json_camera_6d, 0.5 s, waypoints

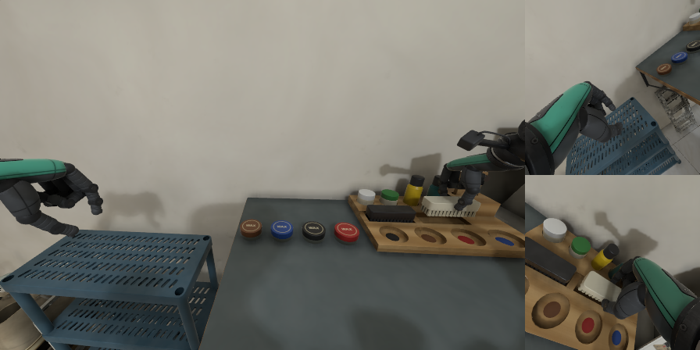R 462 61 478, 3 92 40, 10 -40 91, 19, tips 15 23 124, 16 68 126, 6 45 63, -10 43 56, -22 41 51. L -289 69 313, 20 79 58, -25 61 -75, 14, tips 15 -26 124, 15 -68 125, 6 -43 74, -10 -40 66, -21 -39 60. Base. Head 6 10. Camera 341, -3 -91 -40
{"right": {"position": [0.462, 0.061, 0.478], "rotation": [-0.995, -0.010, 0.103, 0.099, -0.398, 0.912], "gripper": 0.019, "thumb": [0.015, 0.023, 0.124], "index": [0.016, 0.068, 0.126], "middle": [0.006, 0.045, 0.063], "ring": [-0.010, 0.043, 0.056], "little": [-0.022, 0.041, 0.051]}, "left": {"position": [-0.289, 0.069, 0.313], "rotation": [0.947, 0.001, -0.321, -0.254, 0.614, -0.747], "gripper": 0.014, "thumb": [0.015, -0.026, 0.124], "index": [0.015, -0.068, 0.125], "middle": [0.006, -0.043, 0.074], "ring": [-0.010, -0.040, 0.066], "little": [-0.021, -0.039, 0.060]}, "base": [0.000, 0.000, 0.000], "head": [0.105, 0.174]}

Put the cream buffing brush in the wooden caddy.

{"right": {"position": [0.462, 0.072, 0.486], "rotation": [-0.996, -0.004, 0.089, 0.083, -0.400, 0.913], "gripper": 0.004, "thumb": [0.016, 0.037, 0.121], "index": [0.017, 0.054, 0.122], "middle": [0.006, 0.045, 0.063], "ring": [-0.010, 0.042, 0.056], "little": [-0.021, 0.041, 0.051]}, "left": {"position": [-0.289, 0.069, 0.314], "rotation": [0.947, 0.001, -0.322, -0.255, 0.616, -0.745], "gripper": 0.014, "thumb": [0.015, -0.026, 0.124], "index": [0.015, -0.069, 0.126], "middle": [0.006, -0.043, 0.074], "ring": [-0.010, -0.040, 0.066], "little": [-0.021, -0.039, 0.060]}, "base": [0.000, 0.000, 0.000], "head": [0.097, 0.179]}
